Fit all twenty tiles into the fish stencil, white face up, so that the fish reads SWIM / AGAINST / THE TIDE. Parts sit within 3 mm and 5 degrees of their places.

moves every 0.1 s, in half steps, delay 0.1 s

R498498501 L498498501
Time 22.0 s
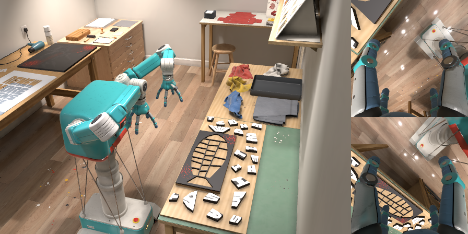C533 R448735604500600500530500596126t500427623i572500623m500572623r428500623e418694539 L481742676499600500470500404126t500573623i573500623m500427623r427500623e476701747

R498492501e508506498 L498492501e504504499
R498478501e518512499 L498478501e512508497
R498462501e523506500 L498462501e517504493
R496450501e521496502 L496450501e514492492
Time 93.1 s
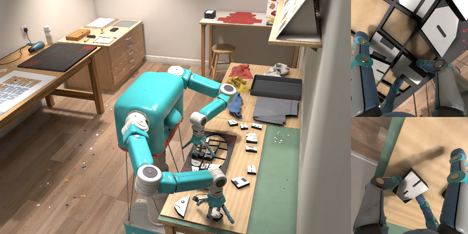C533 R532795511500600500560500580040t500473623i587500616m500526623r413500616e464726492 L519794616498600499457499410039t500526623i588500615m500474623r408500613e563736674

R499448509 Lt500502500m500498500
R501446523 Lt500503500m500497500
R505458551500496500500 L500490500m500497500
R508476584500492500500 L500476500t500502500i502500499r499500499
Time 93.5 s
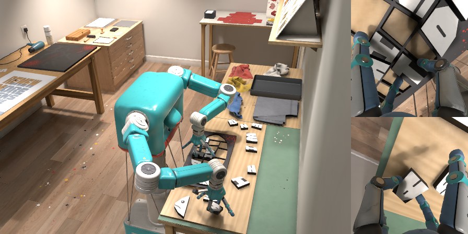C533 R533785517501600500559500581040t500473623i587500616m500526623r413500616e465722492 L519793616498600499457499410044t500529623i588500615m500471623r408500613e563736674

R509490607501490502500 L507468508t500499500i505500496m500501500r497500498
R509494613500490500500 L524468519t500499500i506500495m500501500r496500497
R509496618500490500500e564516527 L551476537i505500495
R511498617500490500500e571516535 L576486556500502500500i504500497r497500497
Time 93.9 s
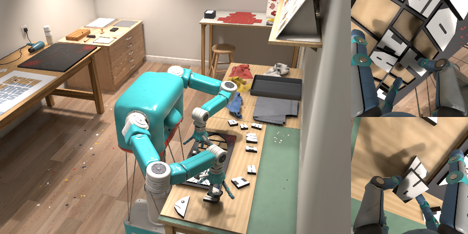C533 R535784540500600500553500585040t500473623i587500616m500526623r413500616e477726497 L524787620499600499457499410044t500528623i593500611m500472623r406500611e566732680

R511498617500490500500e576518544 L593494567i503500498
R510496615502490499500 L596498571500502500500r497500497
R508496616502488499500 L597498572
R508496616500488500500 L597496572499502498500
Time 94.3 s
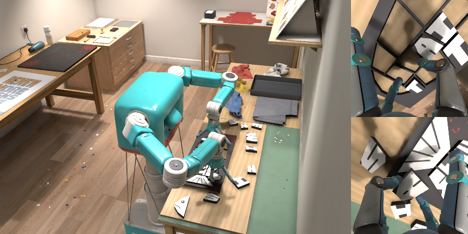C533 R537784566500600500546500589040t500473623i587500616m500526623r413500616e494730508 L545787635498600499456498410043t500528623i596500609m500472623r406500611e568728704

R508498616500490500500 L599498572501502497500i501500499
R511498617500490500500 L599498572502502499500
R510496615500490500500 L598496570
R508496616502490499500 L599496572499502498500
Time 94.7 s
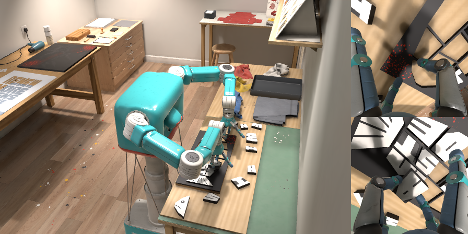C533 R540784591500600500539501592040t500473623i587500616m500526623r413500616e509733525 L567787651499600500455499411043t500528623i595500609m500472623r406500610e566724722

R508498616502490499500 L597496572
R510498615499490498500 L596496571502502499500
R510496615499490498500 L596496571502502499500
R508496616502490499500 L596498571
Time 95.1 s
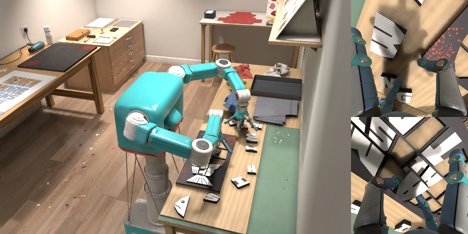C533 R542784616500600500532501595040t500473623i587500616m500526623r413500616e519733547 L588787666499600500454500411043t500528623i595500609m500472623r406500610e562722732

R509498613502490499500 L597500572499502498500
R509504605499490498500 L596504571
R507508587499492498500 L582510561499502498500
R502510556502494499500 L554514541
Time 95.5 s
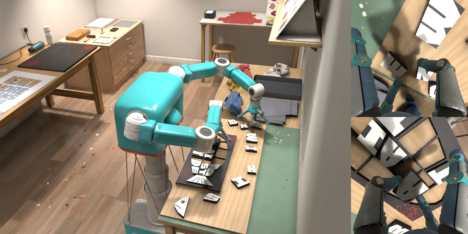C533 R544786638500600499525501597040t500473623i587500616m500526623r413500616e522733569 L609789681500600499453499412043t500528623i595500609m500472623r406500610e561722734

R500508530 L529510522502502499500
R499504511 L511504507
hold
hold
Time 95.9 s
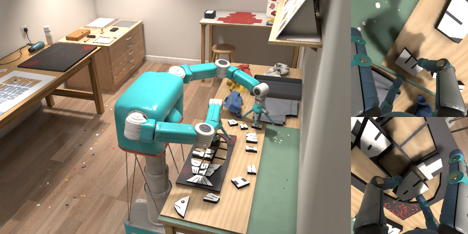C533 R544787642500600500524500597040t500473623i587500616m500526623r413500616e522734573 L613791683500600500452500412043t500528623i595500609m500472623r406500610e562723733

hold
R498500501498500501500 L498506501
R496506501496500501500 L499518503
R494508502 L499524503
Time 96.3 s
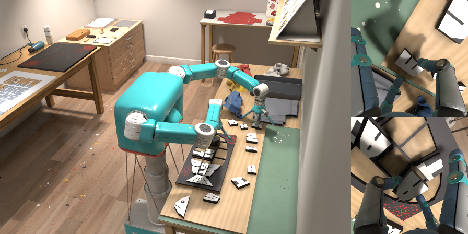C533 R544788642499600499524501597040t500473623i587500616m500526623r413500616e522734573 L613792683500600500452500412043t500528623i595500609m500472623r406500610e562724732

R496510501 L498524501t500496500i501500499m500504500r498500498
R498510501 L497518499m500505500
R498510501 L498512501t500496500
R498508501 Lt500496500m500505500
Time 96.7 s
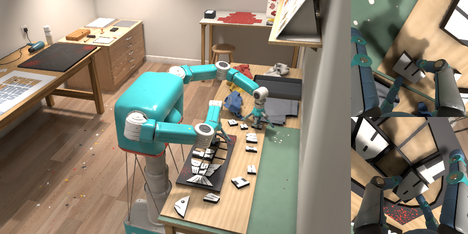C533 R544790642499600499524502597040t500473623i587500616m500526623r413500616e522735574 L613797683500600500452500412037t500525623i595500610m500475623r406500611e562726732

R498506501 L498500501t500496500m500505500
R498504501 Lt500499499m500503499
R498504501 Lt500498499i499500501m500505498r499500499
Lt500496499i498500502m500507498r501500501
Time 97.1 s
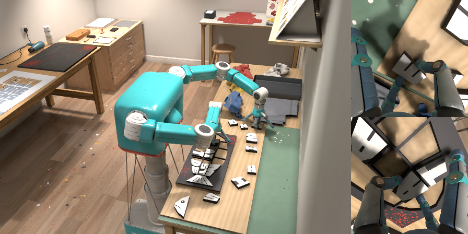C533 R544792642499600499524501597040t500473623i587500616m500526623r413500616e521736574 L613798684500600500452500412033t500523623i595500610m500477623r406500611e562727732

Lt500495499i497500502m500506498
Li497500502r501500501
hold
Rt500504499m500496499r497500498 L498494501i496500503r501500501
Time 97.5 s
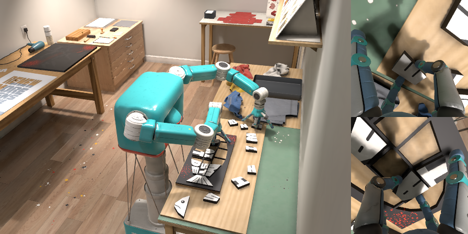C533 R544793642499600499524501597040t500473623i587500616m500526623r413500616e521736574 L613798684500600500452500412032t500523623i591500613m500478623r408500612e562727732

Rt500501500m500499500r499500499 L498474501
Rt500499500m500501500r499500500 L497454499
Rt500498500m500502500 L489444493
R498494501t500496500m500503500r501500501 L476450487
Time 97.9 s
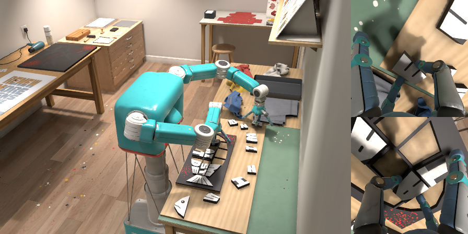C533 R544793642499600499524501597042t500472623i587500616m500528623r411500615e521736574 L612792683500600500452500412032t500523623i588500615m500478623r409500613e562725732

R498482501r501500501e504484499 L458464476498498501500
R499470496t500497500i503500498m500503500r497500498 L440482466i499500501
R497466480500510500500t500490500i506500496m500510500r494500496 L427492455498498501500
R495468460500522500500i507500494m500510500 L419496450496498501500
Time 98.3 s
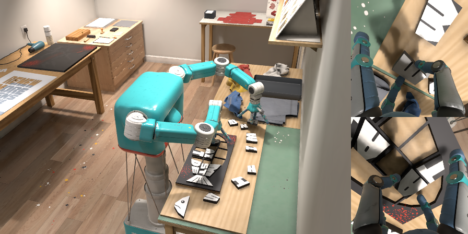C533 R544788640499600499527501596052t500467624i589500614m500532623r411500615e522733572 L600786676500600499453499412032t500523623i587500616m500478623r409500613e561721735

R490480427500538500500i506500495 L417498448i501500499
R487492401500554500500i504500496r497500497 L417498448498498501500
R485498389500560500500i503500497r497500497 L417498448499498503500
R485498389500560500500 L415498449497498503500i499500500
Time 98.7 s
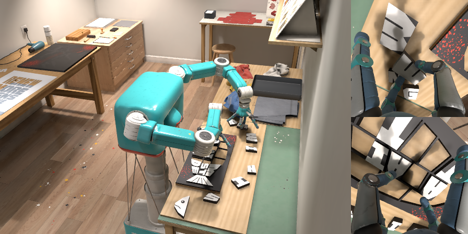C533 R541785621499600499559501581066t500460623i595500609m500540623r410500614e520735552 L582786664499600497454497411032t500523623i588500615m500478623r409500613e561722734

R486498391500560500500 L415498451
R485498389500560500500 L415498449496498501500e514506466
R485498389500560500500 L417498448
R488496390500560500500 L417498448498498501500
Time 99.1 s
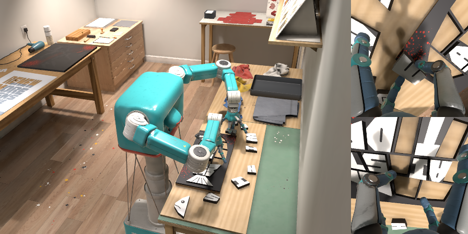C533 R539785600500600500586500552067t500460623i596500608m500540623r410500614e514737535 L566786655498600495456495411032t500523623i586500616m500478623r409500613e563723730

R487498390498560501500 L417498448496498501500
R485498389498560501500e435490417 L417498448
R485498389500560500500 L415498449499498503500
R485498389500560500500 L415498449499498503500
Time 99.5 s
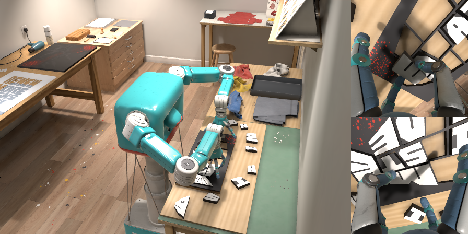C533 R536785576500600500600500509067t500460623i596500608m500540623r410500614e501737516 L549786644497600494457493410032t500523623i586500616m500478623r409500613e566726719

R485498389500560500500 L415498449496498501500
R485498389498560501500 L417498450
R486502391498560501500 L426500456498498501500
R487508395500558500500 L436504461498498501500
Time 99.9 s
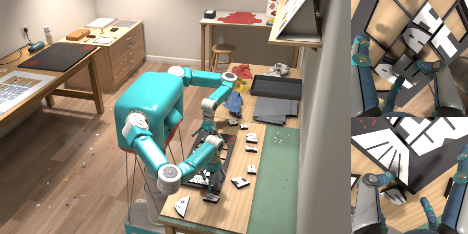C533 R533785552500600500593500464067t500460623i596500608m500540623r410500614e484734502 L531786633497600492458491410032t500523623i586500616m500478623r409500613e568731702

R490514421500542500500 L455506473
R494514451498526501500 L473506484498500501500
R497508480 L488504496
hold
